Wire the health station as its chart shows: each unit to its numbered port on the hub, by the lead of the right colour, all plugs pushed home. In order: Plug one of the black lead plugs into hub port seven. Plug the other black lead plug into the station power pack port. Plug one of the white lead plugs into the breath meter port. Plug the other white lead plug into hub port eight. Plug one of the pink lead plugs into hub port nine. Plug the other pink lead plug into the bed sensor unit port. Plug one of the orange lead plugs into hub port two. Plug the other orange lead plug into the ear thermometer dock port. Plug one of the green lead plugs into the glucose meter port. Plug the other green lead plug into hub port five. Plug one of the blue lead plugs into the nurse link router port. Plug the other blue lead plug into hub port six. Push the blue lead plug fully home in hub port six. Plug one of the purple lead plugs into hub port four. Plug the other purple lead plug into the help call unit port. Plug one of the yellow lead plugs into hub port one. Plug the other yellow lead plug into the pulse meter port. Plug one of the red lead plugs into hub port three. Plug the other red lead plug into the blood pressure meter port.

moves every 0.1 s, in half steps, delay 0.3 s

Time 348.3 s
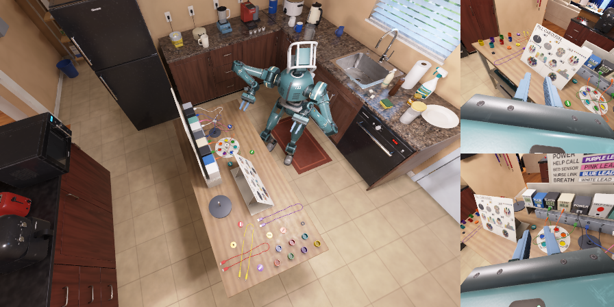C558 R501790525451541423416500554027e490767632 L593791465451542424416500554027e673819492

B551535562
B552536564
B553537565
B552537564
B550535561
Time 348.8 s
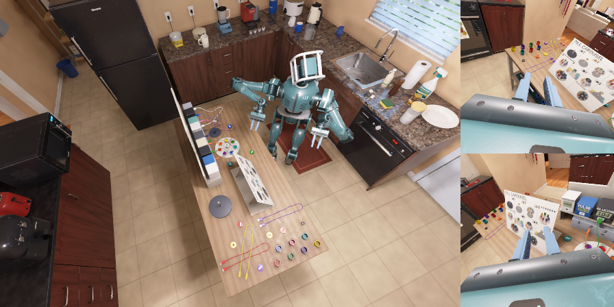C558 R524790468469541414406500534027e490767570 L627791430469542415406500534027e699819474

B545530555
B540527549
B533522540
B525516530
B516510520
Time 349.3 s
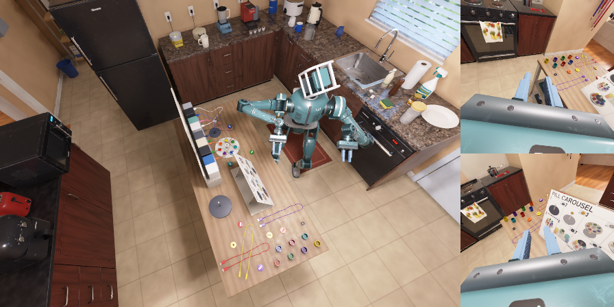C558 R560791418489541410401500512027e504767510 L669791404489542410401500512027e729819464

B507504508
B505503497
B511506485
B520512473
B530518463
